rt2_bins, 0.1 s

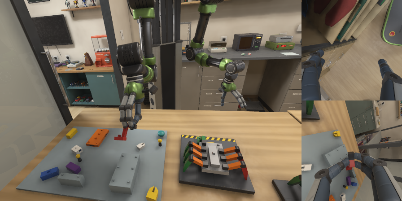R 467 -472 1025, 66 -48 -57, 33 -50 80, 6, tips 0 -12 144, 12 12 146, -12 10 146. L 330 221 798, 42 0 -91, -91 0 -42, 126, tips 0 75 145, 12 -74 147, -12 -74 147. Base. Camera 841 -559 1312, -80 35 -48, 44 89 -8

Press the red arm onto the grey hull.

0 135 143 128 148 121 117 255 128 128 128 128 128 128 128 128 128 128 128 128 128 128 128 0 128 128 128 128 128 128 128 128 128 128 128 128
